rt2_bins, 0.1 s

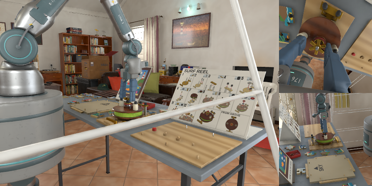R 491 -65 919, -1 0 -100, 20 -98 0, 56. Base. Camera -56 -884 1111, 58 80 -16, 81 -59 1

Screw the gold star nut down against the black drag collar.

0 131 128 129 128 128 152 97 128 128 128
